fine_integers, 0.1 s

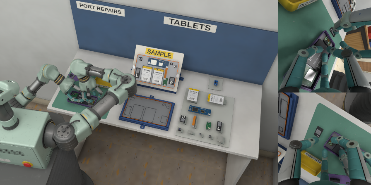R 422 -223 60, -4 -27 -96, 12 96 -27, 39, tips 0 -27 146, 24 14 146, -23 14 146. L 434 -150 27, -18 -79 -59, -14 -57 81, 13, tips 0 15 147, 13 -7 147, -13 -7 147. Base. Camera -601 -634 1499, 60 10 -79, 16 -99 0
42235,-22284,6034,-1983,-30880,4235,3872,0,-2733,14640,2391,1396,14620,-2331,1374,14629,43359,-15015,2688,21882,-2586,-1176,1336,0,1467,14689,1287,-738,14680,-1270,-706,14675,0,0,0

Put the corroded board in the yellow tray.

42412,-21603,5405,-2044,-30828,4251,4097,0,-2833,14672,2497,1483,14650,-2451,1459,14681,43467,-14982,1123,22062,-2479,-1255,5136,0,1474,14689,2884,-2948,15183,-2950,-3447,15252,1,-8,2
